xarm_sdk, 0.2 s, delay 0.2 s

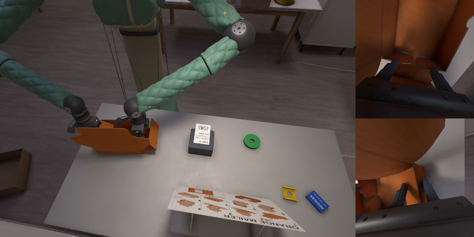R 743 -88 69, 32 30 -90, 1 -95 -32, 42. L 712 137 86, 0 0 -100, -100 -1 0, 84. Base. Camera 1217 360 959, -57 -5 -82, -5 100 -3
right.set_servo_cartesian([743.4, -88.2, 69.0, -160.4, -18.0, -5.7])
right.set_gripper_position(325)
left.set_servo_cartesian([712.1, 136.5, 86.4, -179.8, 0.1, -89.5])
left.set_gripper_position(648)
base.move(0.0, 0.0, 0.0)

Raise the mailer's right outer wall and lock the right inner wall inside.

right.set_servo_cartesian([742.7, -84.7, 58.6, -169.5, -22.8, -3.8])
right.set_gripper_position(323)
left.set_servo_cartesian([709.3, 137.8, 71.3, -180.1, 0.1, -89.4])
left.set_gripper_position(660)
